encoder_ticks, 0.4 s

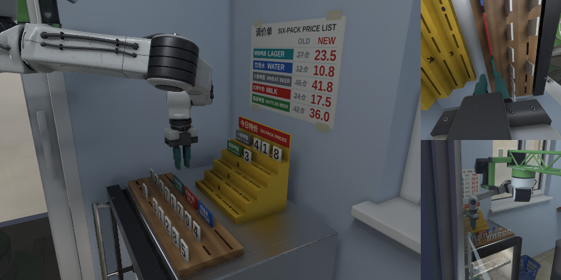R joints 33 86 -110 96 -97 71 -28, 763 124 121, 0 1 -100, -100 -6 0, 21. Torso joints 577. Base. Camera 490 -752 492, 37 88 -30, 92 -40 -1
2421,3022,800,3144,946,2852,1728,21,577,0,0,2048

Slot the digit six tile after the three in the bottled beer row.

2395,2988,761,3229,871,2842,1862,21,578,0,0,2048
